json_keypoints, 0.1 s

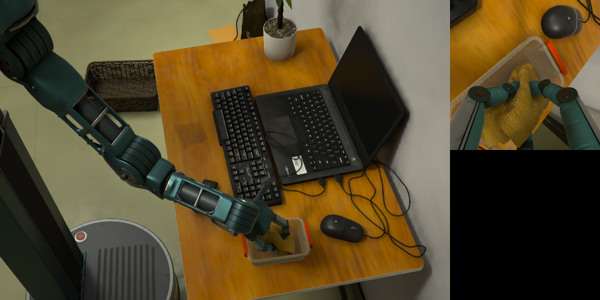R 588 -212 59, 53 -2 -85, 38 -88 27, 12, tips 0 -14 152, 11 6 153, -14 8 153. Camera 444 -888 1318, 2 61 -79, 99 -9 -4
{"arm": {"points": [524.2, -209.2, 161.1, 581.7, -198.0, 55.2, 593.9, -226.3, 63.6], "thumb": [0.0, -13.7, 152.1], "index": [11.2, 6.5, 152.7], "middle": [-14.0, 8.1, 153.2]}}

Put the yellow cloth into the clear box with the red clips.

{"arm": {"points": [524.4, -209.2, 170.1, 580.1, -194.3, 62.9, 595.6, -230.2, 73.7], "thumb": [0.0, -32.7, 153.1], "index": [24.2, 14.5, 152.7], "middle": [-25.0, 14.1, 152.2]}}
